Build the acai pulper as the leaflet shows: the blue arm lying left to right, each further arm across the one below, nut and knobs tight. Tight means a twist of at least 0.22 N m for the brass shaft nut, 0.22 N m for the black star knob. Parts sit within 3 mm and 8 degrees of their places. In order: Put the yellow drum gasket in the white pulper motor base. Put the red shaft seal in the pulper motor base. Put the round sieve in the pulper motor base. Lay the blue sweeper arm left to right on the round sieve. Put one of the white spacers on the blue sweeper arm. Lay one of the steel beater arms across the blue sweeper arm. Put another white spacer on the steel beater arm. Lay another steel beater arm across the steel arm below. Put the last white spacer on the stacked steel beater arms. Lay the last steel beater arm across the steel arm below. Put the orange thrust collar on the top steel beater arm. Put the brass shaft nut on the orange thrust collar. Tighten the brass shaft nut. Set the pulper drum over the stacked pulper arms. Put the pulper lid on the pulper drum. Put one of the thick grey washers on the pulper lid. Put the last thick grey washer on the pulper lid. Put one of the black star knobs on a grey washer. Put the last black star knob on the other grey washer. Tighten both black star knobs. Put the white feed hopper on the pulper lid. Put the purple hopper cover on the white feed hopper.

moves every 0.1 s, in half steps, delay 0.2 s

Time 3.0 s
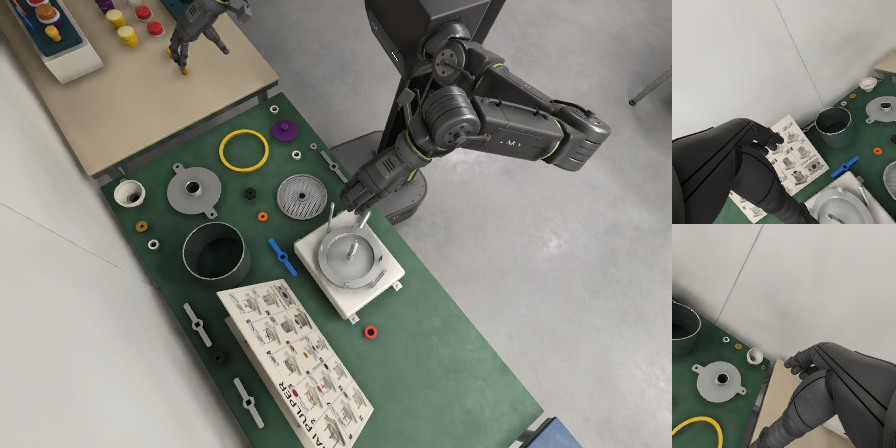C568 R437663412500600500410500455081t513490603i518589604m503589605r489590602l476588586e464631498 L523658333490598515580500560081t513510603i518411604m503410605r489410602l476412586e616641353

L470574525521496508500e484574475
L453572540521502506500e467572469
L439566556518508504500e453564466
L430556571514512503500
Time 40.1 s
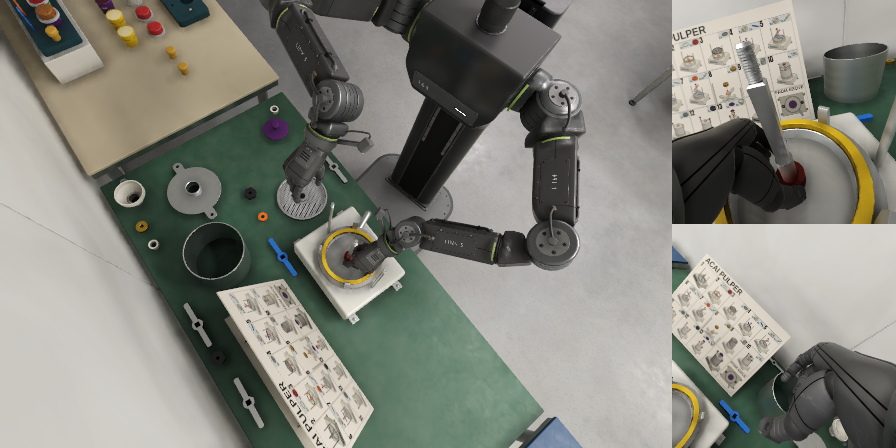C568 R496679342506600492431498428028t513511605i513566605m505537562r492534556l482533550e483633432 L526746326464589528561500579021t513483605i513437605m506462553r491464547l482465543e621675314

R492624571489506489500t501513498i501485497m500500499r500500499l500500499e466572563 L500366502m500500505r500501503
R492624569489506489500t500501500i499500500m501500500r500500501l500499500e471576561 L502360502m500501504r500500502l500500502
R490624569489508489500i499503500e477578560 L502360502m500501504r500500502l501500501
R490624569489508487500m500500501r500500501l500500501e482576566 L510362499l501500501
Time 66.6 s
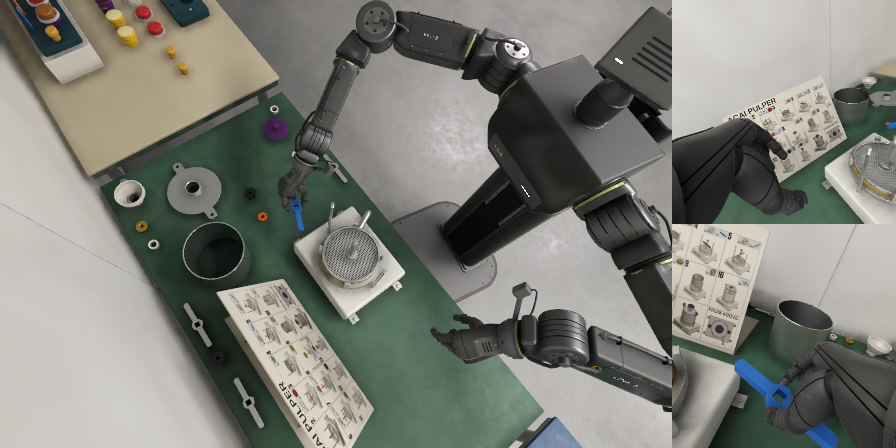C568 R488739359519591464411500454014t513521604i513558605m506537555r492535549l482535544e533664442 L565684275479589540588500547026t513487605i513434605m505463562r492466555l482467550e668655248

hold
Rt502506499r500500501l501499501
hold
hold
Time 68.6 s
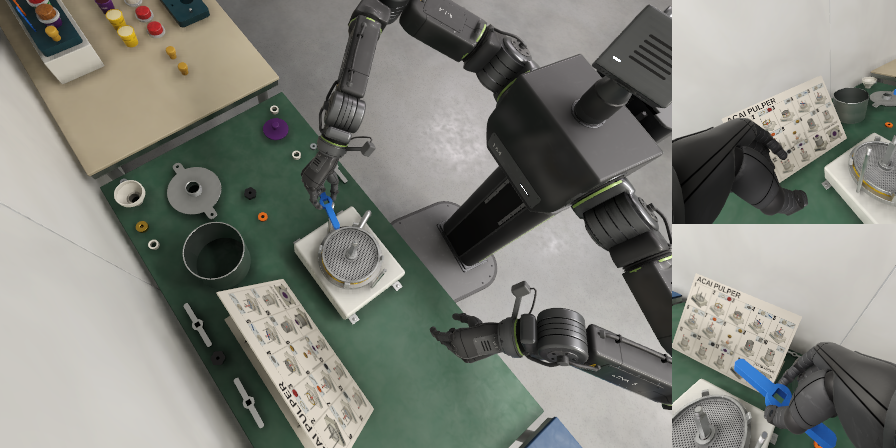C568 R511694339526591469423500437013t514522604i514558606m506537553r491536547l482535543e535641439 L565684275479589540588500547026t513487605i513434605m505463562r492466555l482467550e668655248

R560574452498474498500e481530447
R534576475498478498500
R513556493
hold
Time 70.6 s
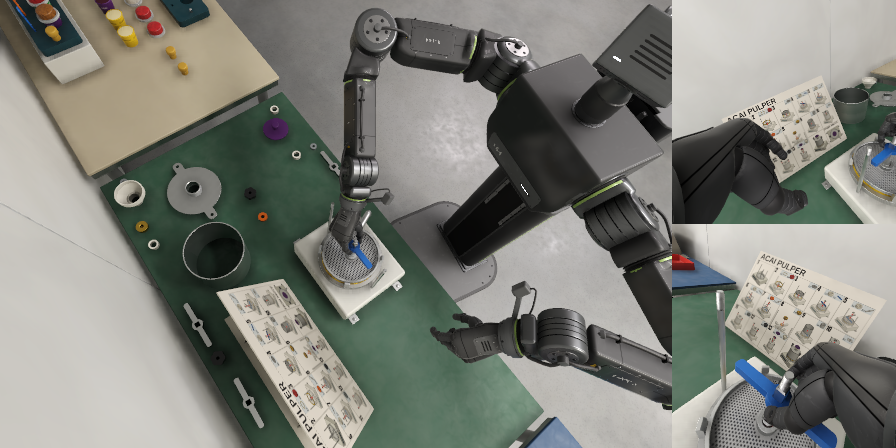C568 R526726327532591475438501422014t514521604i513558606m506537555r491535549l482534544e530656425 L565684275479589540588500547026t513487605i513434605m505463562r492466555l482467550e668655248

R502544504i501494498
R502534504
R502522502
R502512502i500494499
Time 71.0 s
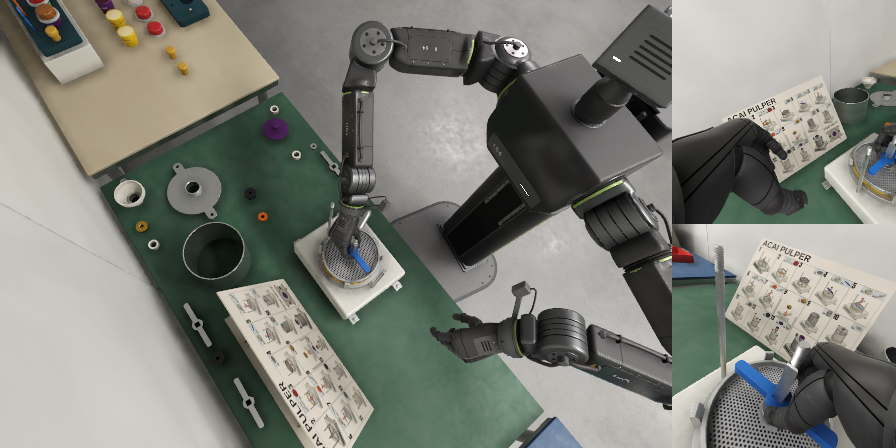C568 R526736327532591475438501422014t513521604i513558605m506537555r491535549l482534545e529663423 L565684275478589540588500547026t513487605i513434605m505463562r492466555l482467550e668655248

hold
hold
Rt501507499i501493499
Rt500508498i501491498r500501499l500500499
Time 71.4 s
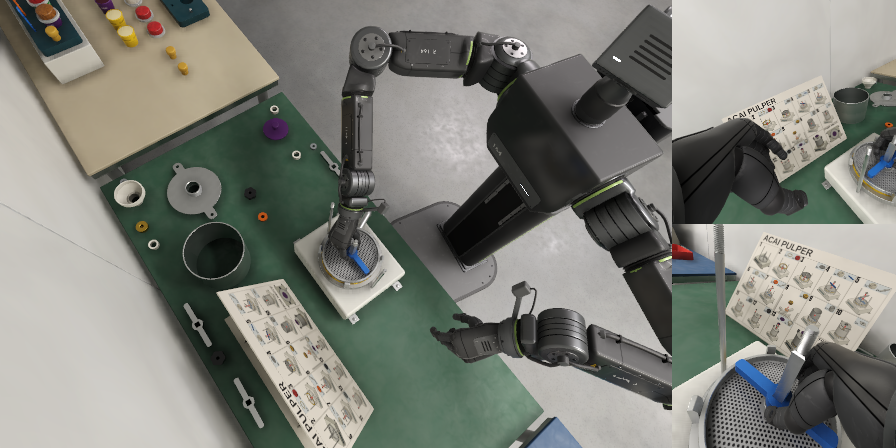C568 R526738327532591475438501422014t513521604i513558605m506537555r491535549l482534545e529664423 L565684275478589540588500547026t513487605i513434605m505463562r492466555l482467550e668655248

Rt500507499i501493499m500500499
Rt500502500i500498500m500500499r500500499
Rt500499500i500501500m500500501r500499501l500500501
Rt500498500i500502500m500500501
Rt500498500i500502500
Rt500497500i500503500
Rt500496500i500503500
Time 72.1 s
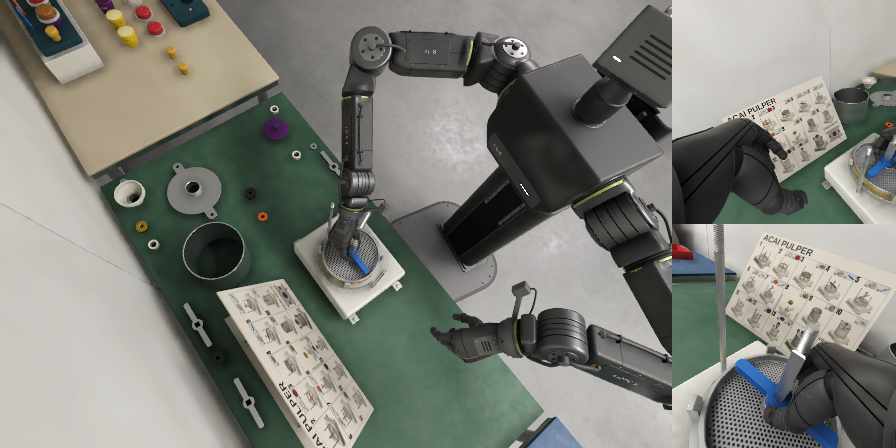C568 R526738327532591475438501422016t513520605i513559605m506537555r491535549l482534545e529665423 L565684275479589540588500547026t513487605i513434605m505463562r492466555l482467550e668655248

Rm500500502r500500502l500500501
Rm500499504r500500503
Ri500501500m500500505l501498503
Rt499499500m500500505r500500502
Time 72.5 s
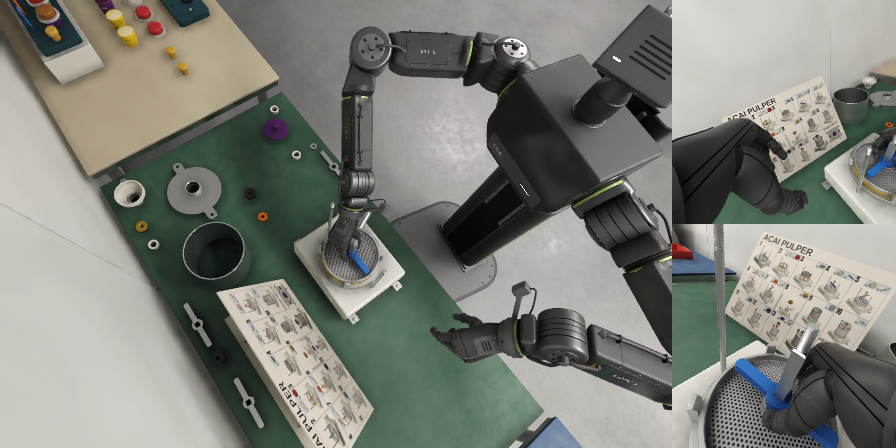C568 R526738327532591475438501422021t513516605i513563606m506537556r491535551l481534546e529665423 L565684275479589540588500547026t513487605i513434605m505463562r492466555l482467550e668655248

Rr500500502l501499502
R500494502l500500501
R500476502r500500502l500500501
R500452502l500500502
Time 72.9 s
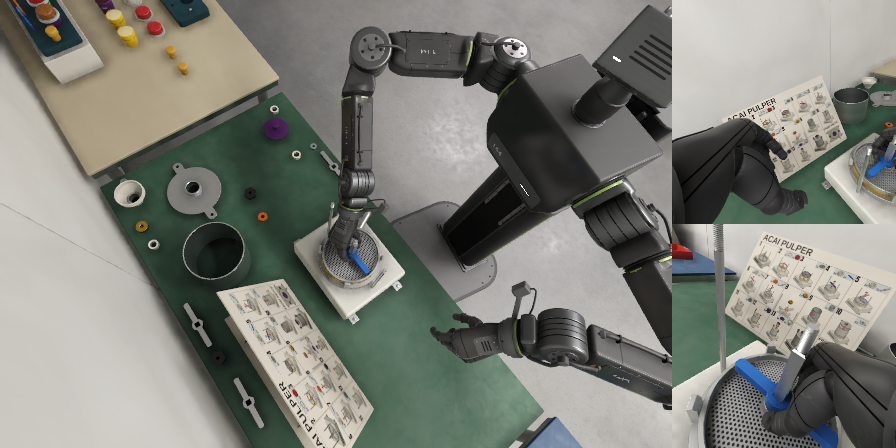C568 R526738327532591475438501422023t512515605i513563606m506537562r492534554l482533548e529664423 L565684275479589540588500547026t513487605i513434605m505463562r492466555l482467550e668655248

R502420502
R502394502r500499501
R502378502e509420515
R503370506e512424523
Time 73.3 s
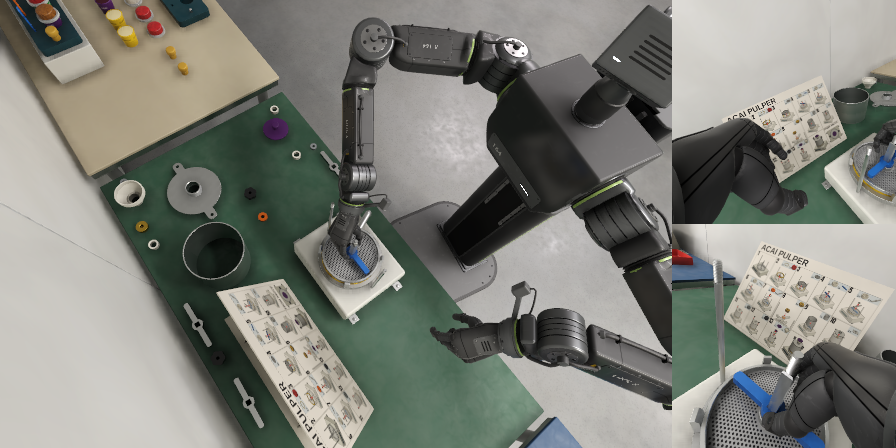C568 R525727326532591475437501422023t512515605i513564606m506537562r492534555l482533550e530657425 L565684275479589540588500547026t513487605i513434605m505463562r492466555l482467550e668655248

R497368516e517428531
R489374531
R475400562500502500500
R462432590500504500500
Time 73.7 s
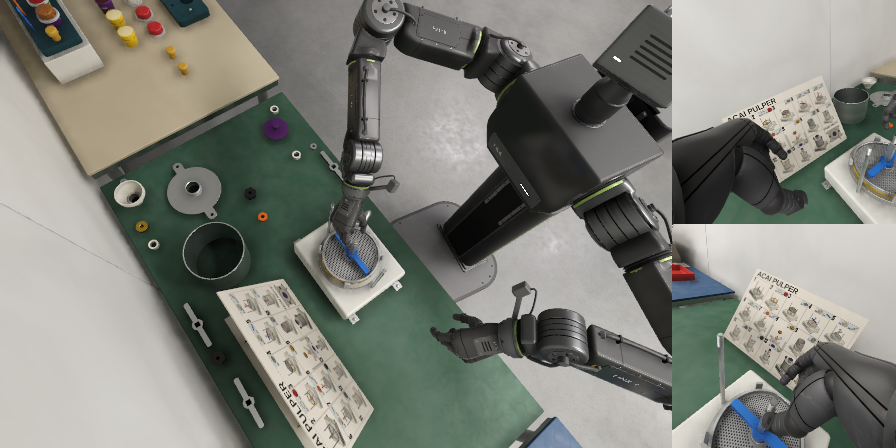C568 R525705328532591475437500422023t512515605i513564606m506537562r492534556l482533550e532645430 L565684275479589540588500547026t513487605i513434605m505463562r492466555l482467550e668655248

R454470613500506500500
R449496621500506498500e531524600
R447514623500508498500
R447524623500508500500
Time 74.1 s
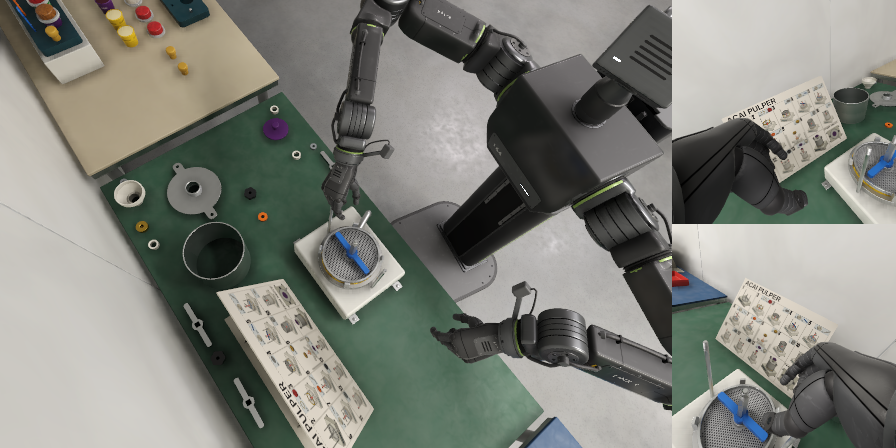C568 R518696342531591474435500424023t512515605i513564606m506537562r492534556l482533550e535644442 L565684275478589540588500547026t513487605i513434605m505463562r492466555l482467550e668655248

R447532621500508500500
R448540619502508500500
R450550617502508500500
R454560613502508500500e537534553
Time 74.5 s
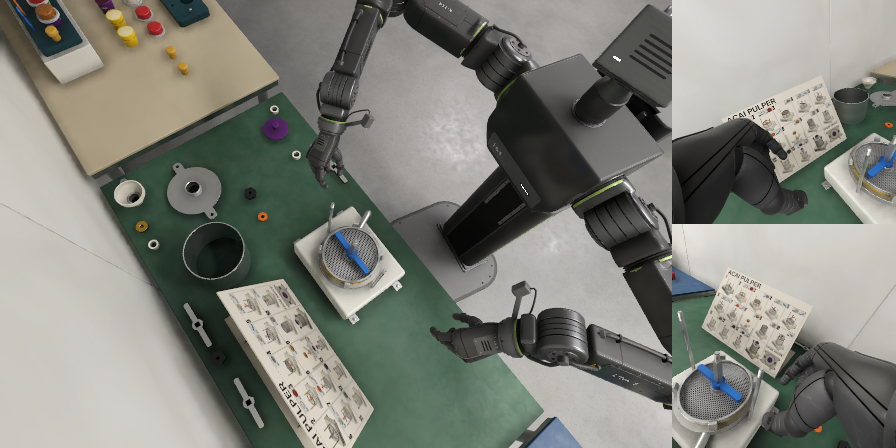C568 R508702365530591472431500427023t512515605i513564606m506537562r492533556l482533550e544652462 L565684275478589540588500547026t513487605i513434605m505463562r492466555l482467550e668655248

R457570606502508500500e530530540
R459576600500508500500
R458582596500508500500
R460586594500508500500
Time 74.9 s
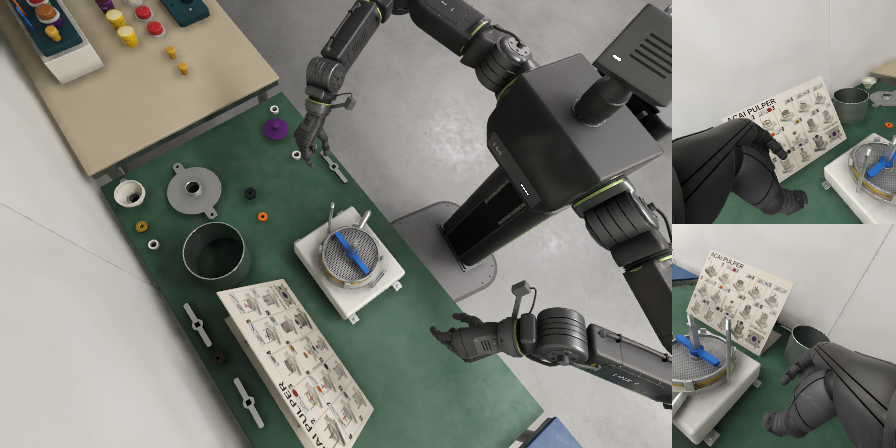C568 R500711382529591471428500430023t512515605i513564606m506537562r492534556l482533550e548657468 L565684275479589540588500547026t513487605i513434605m505463562r492466555l482467550e668655248

R460586594502508502500
R460588594502508502500
R460588594502510502500
R462592590500510500500
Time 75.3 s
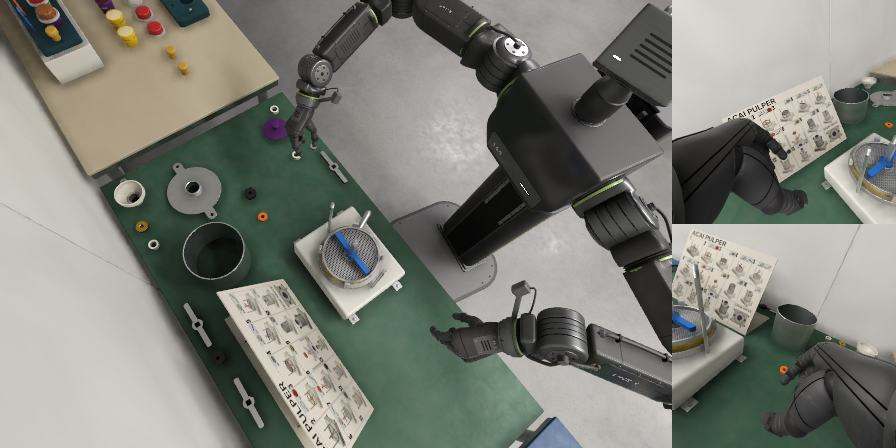C568 R492728400527591469425500434023t512515605i513564606m506537562r492533556l482533550e552664473 L565684275479589540588500547026t513487605i513434605m505463562r492466555l482467550e668654248

R467598581500510500500
R472602569500508502500
R480596548502508502500
R490582527502506502500
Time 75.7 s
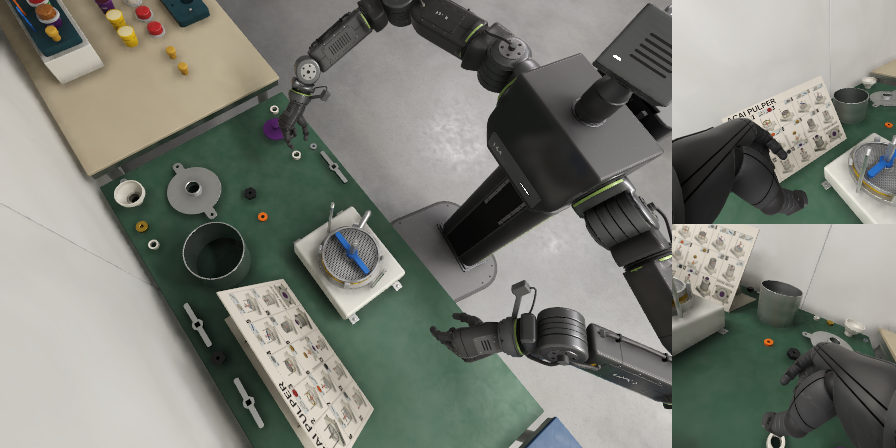C568 R486742413526591468422501438023t512515605i513564606m506537562r492533556l482533550e552668472 L565684275479589540588500547026t513487605i513434605m505463562r492466555l482467550e668654248

R499554510
hold
R502506500
hold
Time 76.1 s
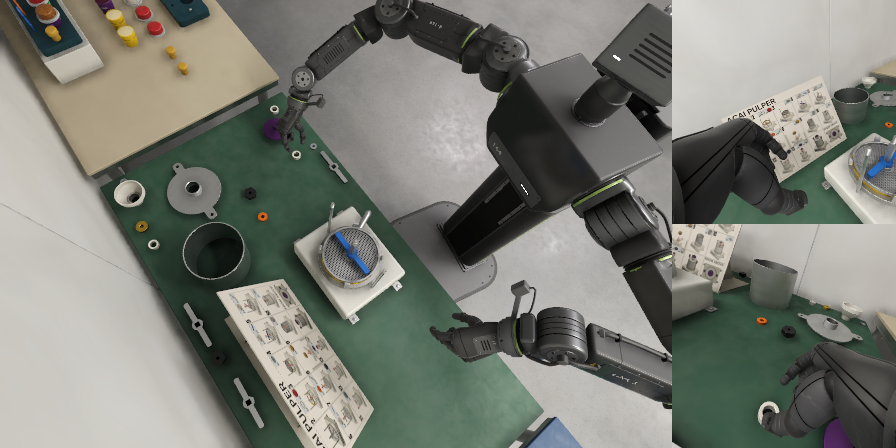C568 R484756418525591468420501440023t512515605i513564606m506537562r492533556l482533550e550676468 L565684275479589540588500547026t513487605i513434605m505463562r492466555l482467550e668654248

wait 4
R502496498
hold
R500498498
hold
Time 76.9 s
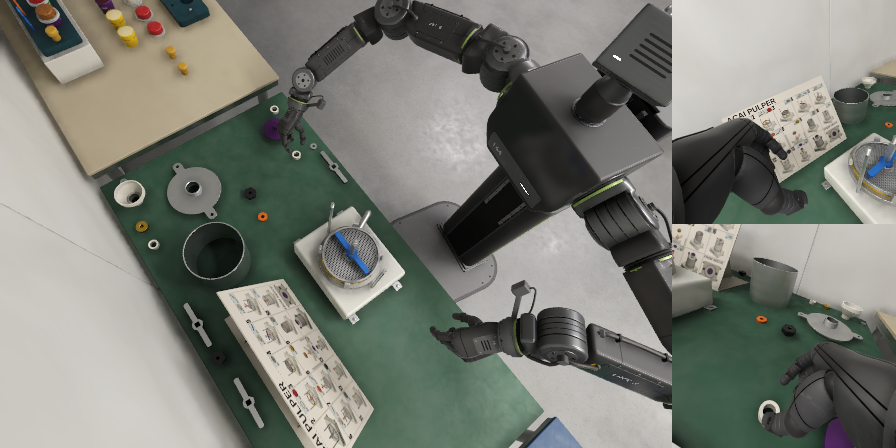C568 R484756417525591468420501440023t512515605i513564606m506537562r492533556l482533550e549676468 L565684275479589540588500547026t513487605i513434605m505463562r492466555l482467550e668654248

hold
R502498500
R502500500t500501500
R504508500
R504520500
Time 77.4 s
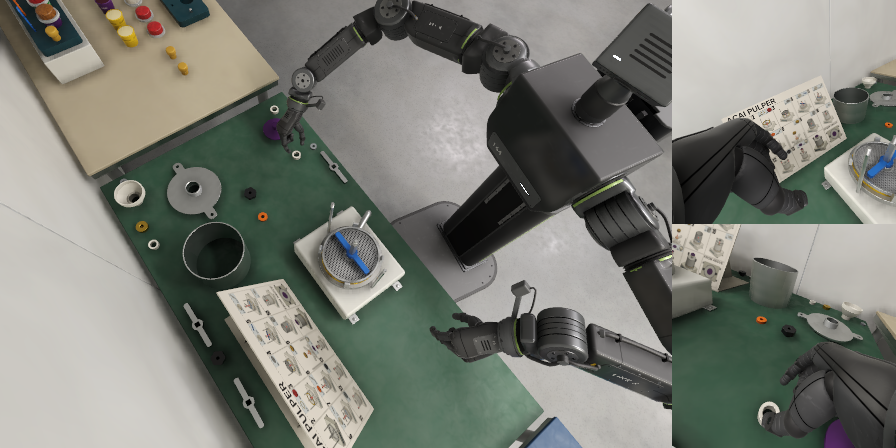C568 R484756417525591468420501440023t512515605i513564606m506537562r492533556l482533550e549676468 L565684275479589540588500547026t513487605i513434605m505463562r492466555l482467550e668654248

R504530500e501530492
R502538502e501538488
R502538502e501538488
R502536502
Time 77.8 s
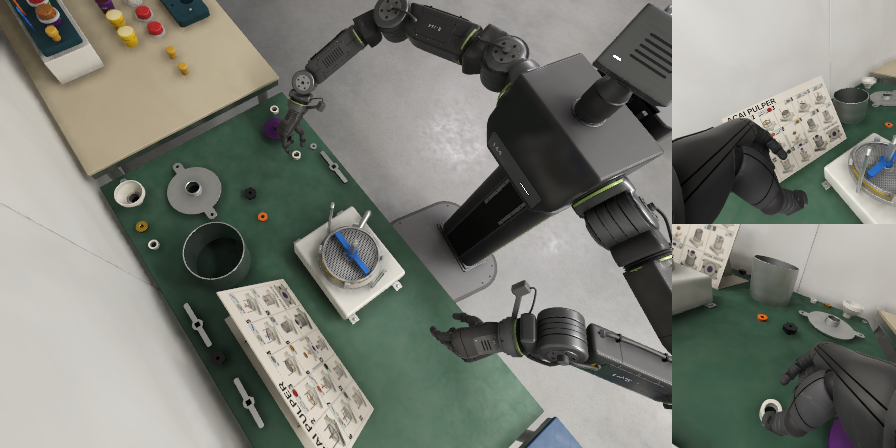C568 R484759417525591468420501440022t512516605i513564606m506537562r492533556l482533550e549680467 L565684275479589540588500547026t513487605i513434605m505463562r492466555l482467550e668655248

R504530500
R504524500
R502514500
hold
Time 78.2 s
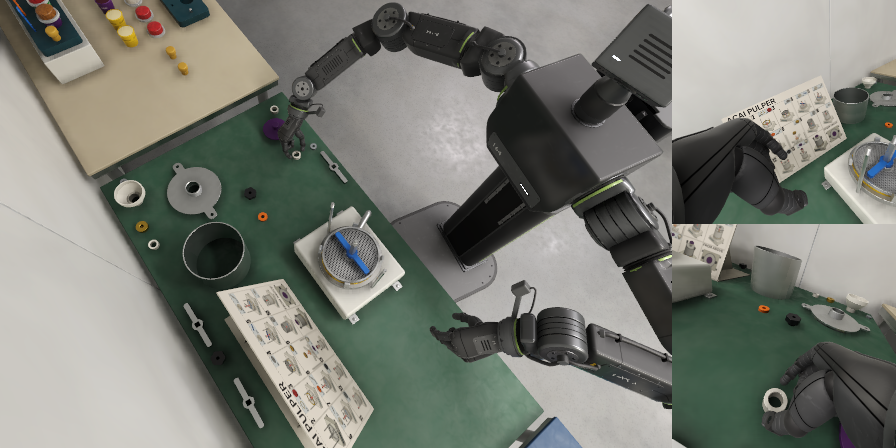C568 R484765417525591468420501440022t512516605i513564606m506537562r492533556l482533550e549684465 L565684275479589540588500547026t513487605i513434605m505463562r492466555l482467550e668655248

hold
hold
Rt500505500i500494500
hold
Rt500505500
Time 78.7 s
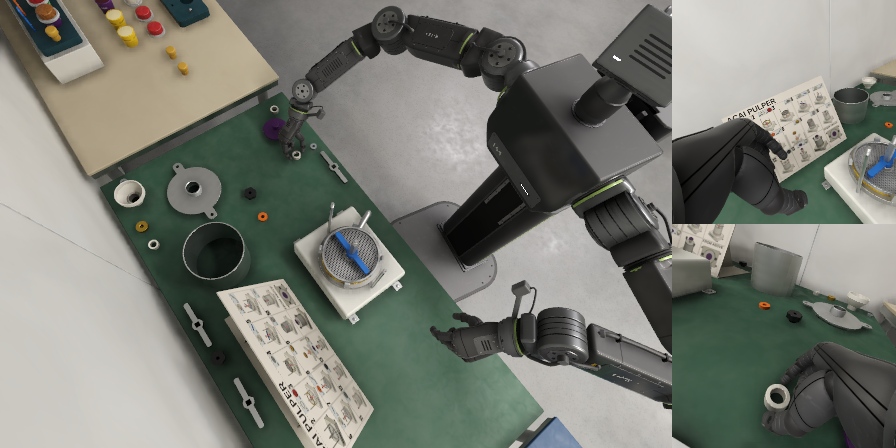C568 R484767417525591468420500440022t513516605i513563605m506537562r492533556l482533550e549685464 L565684275479589540588500547026t513487605i513434605m505463562r492466555l482467550e668655248

Rt500505500i500494500
Rt500505500i500494500
Rt499505500i500494500
R502488502t500504499i501495499r500500499
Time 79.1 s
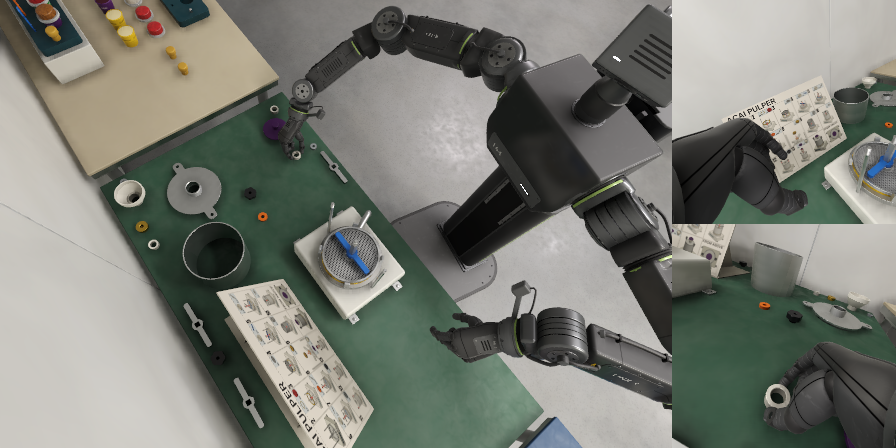C568 R484767417525591468420500440014t513521605i513558606m506537562r492533556l482533550e549685464 L565684275479589540588500547026t513487605i513434605m505463562r492466555l482467550e668655248

R504466502t501509498i502490497m500500498r500500498l500500498e507490515
R504434496t501512496i502487495m500500497r500500497l501500498
R505402490t501508498i501492498
R512382477t501509498i500492498m500500497r500500498l501500498
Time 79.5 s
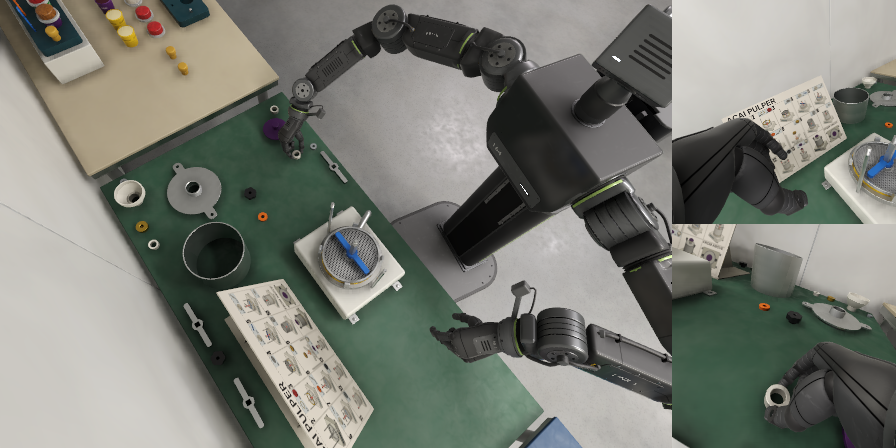C568 R484765417525591468420501440012t512522605i513556606m506537562r492534555l482533550e550684465 L565684275479589540588500547026t513487605i513434605m505463562r492466555l482467550e668655248

R519374462498502500500t501511497i501491498r500500498
R527378445t501512497i501489497m500500497r500500498l500500498
R534386429500506500500t502513496i502487496r500500498l500500498
R541396418500508500500m500500497r500500498
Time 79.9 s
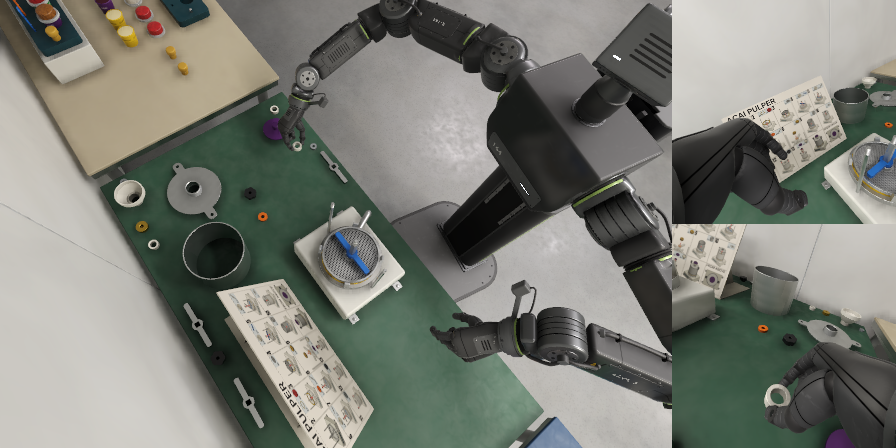C568 R486747414524592468420500440012t513522605i513556605m506537558r492533552l483533547e553675472 L565684275479589540588500547026t513487605i513434605m505463562r492466555l482467550e668654248

R544402410500508500500r500500498l500500498
R544404406498508498500t501513496m500500498r500500498
R544406406498508498500m500501498r500501498l500501498
R546408404498510498500
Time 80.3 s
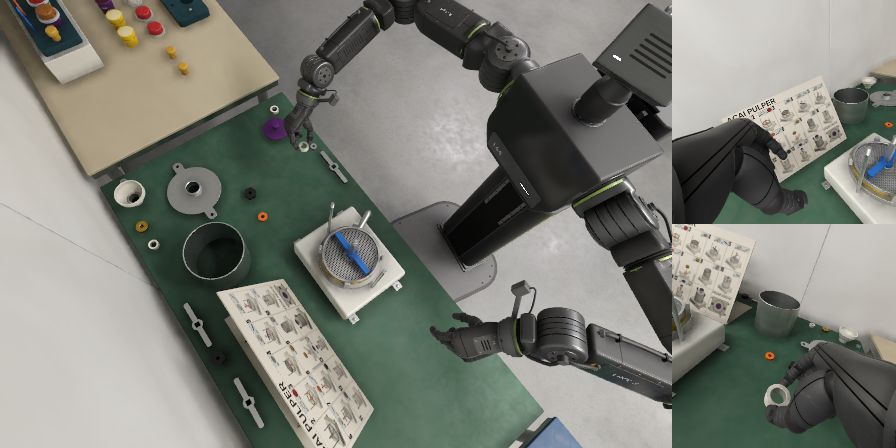C568 R493727398522592467417500444012t513522604i513556605m506537554r492533550l482533545e555668475 L565684275479589540588500547026t513487605i513434605m505463562r492466555l482467550e668654248

R548410403498510500500e472480474
R549416399500510500500e463478463
R551424395500508500500r500501499l500501499e454476452
R552436389500508500500
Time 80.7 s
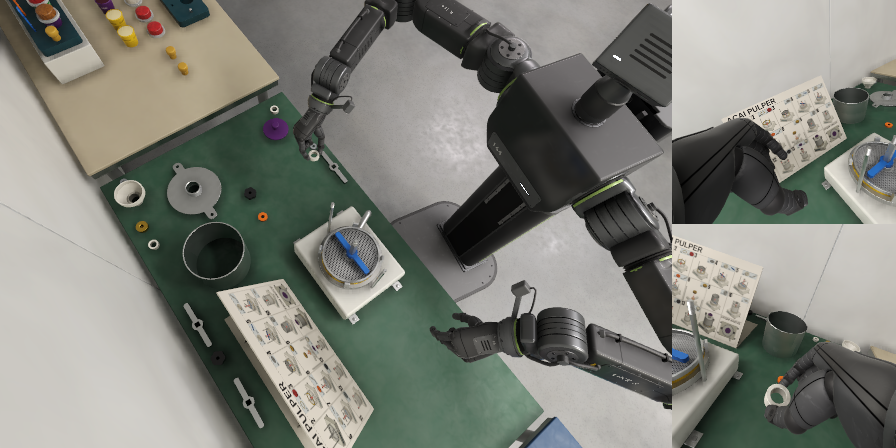C568 R499713384521591466414500448012t513522604i513556605m506538553r492534548l482534543e552666473 L565684275479589540588500547026t513487605i513434605m505463562r492466555l482467550e668654248

R554446385498508500500
R556456381498508500500
R558466380498508500500r499501500
R559474378498510500500
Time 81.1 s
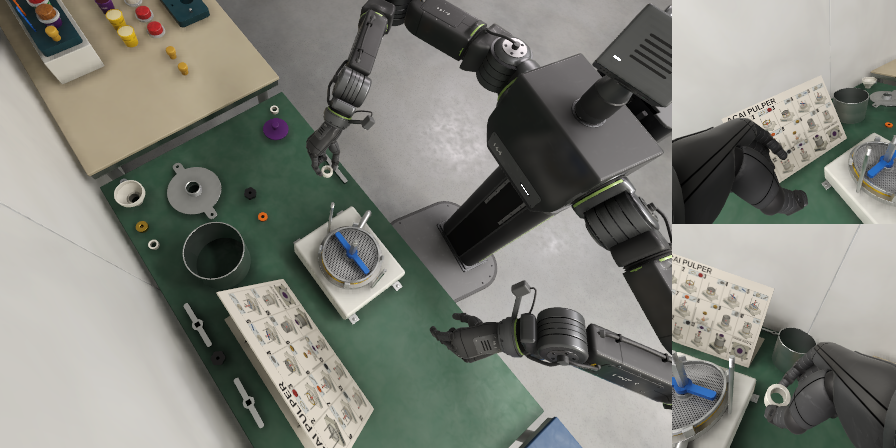C568 R508701365519592465412500452012t513522604i513556605m506538553r492535547l482535543e544662464 L565684275479589540588500547026t513487605i513434605m505463562r492466555l482467550e668654248

R559480376498510500500e449484380
R558498380498510500500e457490375
R554526389500508500500
R542550414500508500500
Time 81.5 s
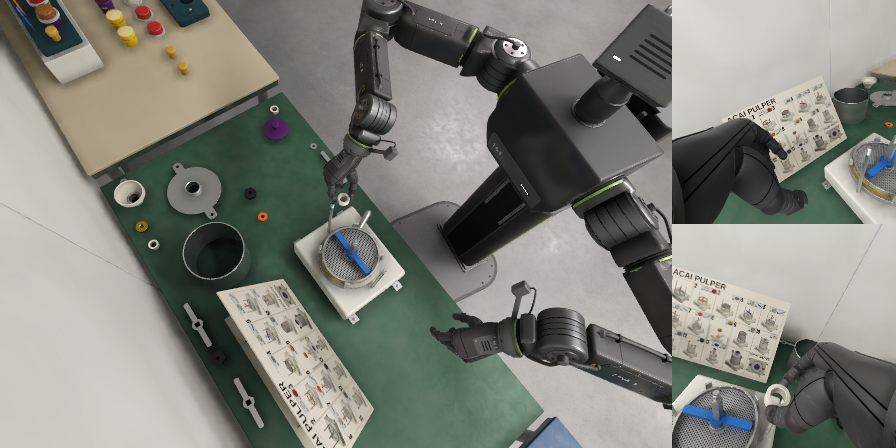C568 R519696341517591463409500458012t513522604i513556605m506538553r491536547l482535543e533659441 L565684275479589540588500547026t513487605i513434605m505463562r492466555l482467550e668655248

R528570449
R514562479498504500500
R506540497
Rt499509498i501491498r500501499
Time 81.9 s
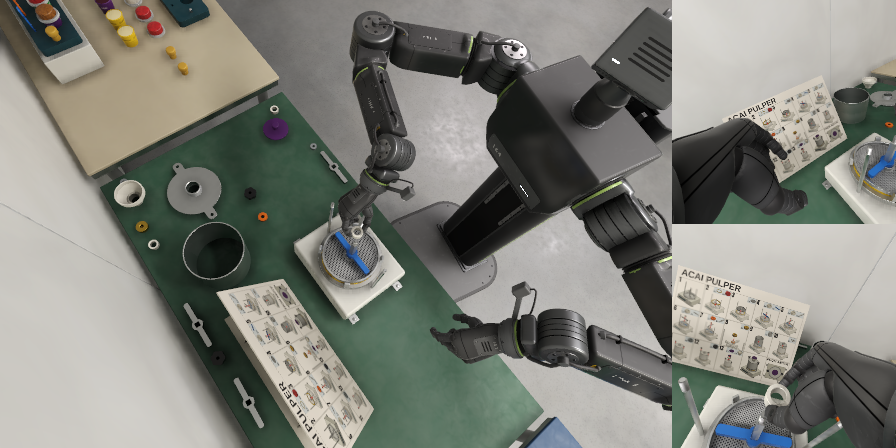C568 R525705327516592463408501462012t513522604i513556605m506538553r491536547l482535543e530664428 L565684275479589540588500547026t513487605i513434605m505463562r492466555l482467550e668655248

Rt499505499i501494499r500501500l500500501
Rm500499501r500500501
Rm500499502
R500498502500502500500r500499501l501499501
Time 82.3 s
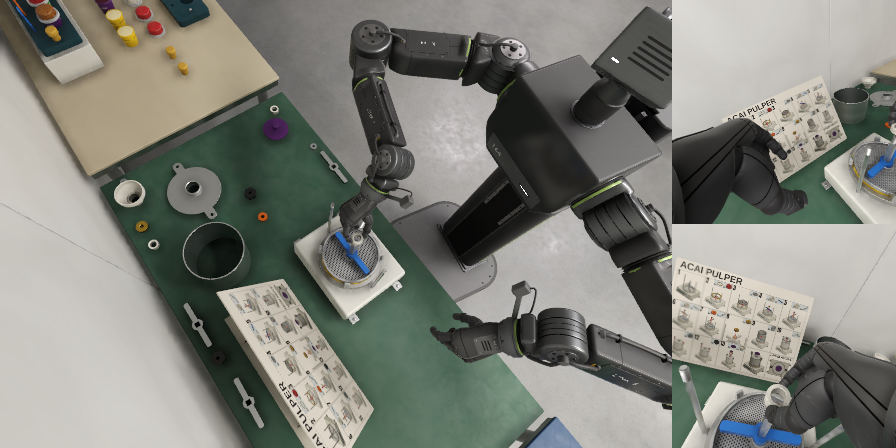C568 R525708327516591462407500462013t513522604i512556605m506538553r491536547l482535543e530666428 L565684275479589540588500547026t513487605i513434605m505463562r492466555l482467550e668655248

hold
R502506502
R502520502
R502538502
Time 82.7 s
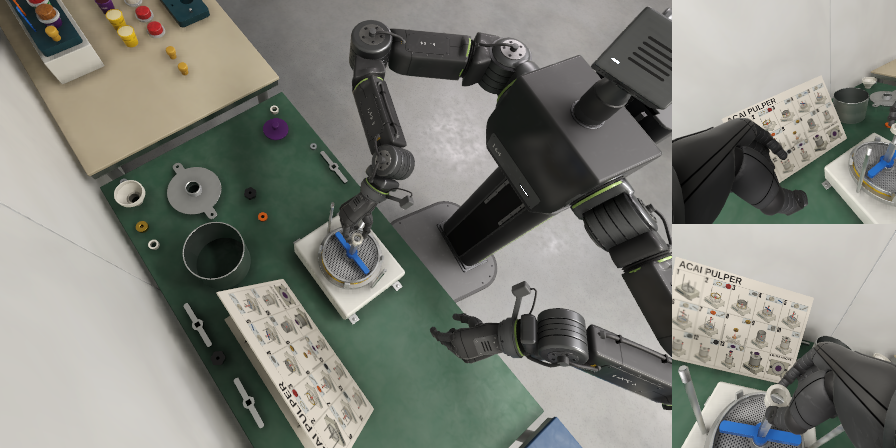C568 R525708327516591462407500463012t512522604i513556606m506537555r491535548l482534544e530666428 L565684275479589540588500547026t513487605i513434605m505463562r492466555l482467550e668655248

R500550504
R500558504
R500560504e504530498
R502562504e504526496
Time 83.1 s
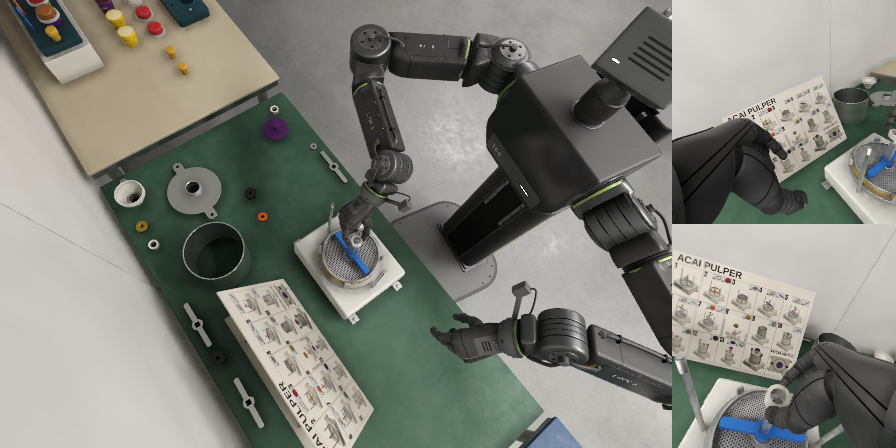C568 R525714327516591462407501463012t512522604i513556606m506537555r491535549l482534544e530669427 L565684275479589540588500547026t513487605i513434605m505463562r492466555l482467550e668655248

R502564504
R502562502
R500556502
R502546502
